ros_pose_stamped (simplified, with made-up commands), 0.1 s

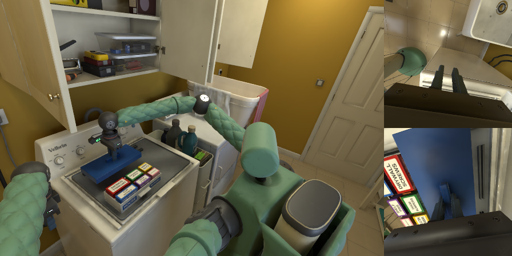R 662 356 140, 0 0 -100, 96 28 0, 15. L 415 657 148, 0 0 -100, 96 28 0, 20. Base. Camera -169 602 785, 64 -60 -48, -64 -77 10
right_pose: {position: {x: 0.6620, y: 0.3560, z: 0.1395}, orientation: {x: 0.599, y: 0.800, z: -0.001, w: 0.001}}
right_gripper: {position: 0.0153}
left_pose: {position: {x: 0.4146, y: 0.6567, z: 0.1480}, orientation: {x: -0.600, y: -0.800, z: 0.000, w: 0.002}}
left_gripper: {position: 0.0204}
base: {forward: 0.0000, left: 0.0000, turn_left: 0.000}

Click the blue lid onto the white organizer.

right_pose: {position: {x: 0.6195, y: 0.3423, z: 0.1438}, orientation: {x: 0.599, y: 0.801, z: -0.002, w: 0.001}}
right_gripper: {position: 0.0000}
left_pose: {position: {x: 0.4149, y: 0.6566, z: 0.1479}, orientation: {x: -0.600, y: -0.800, z: 0.000, w: 0.002}}
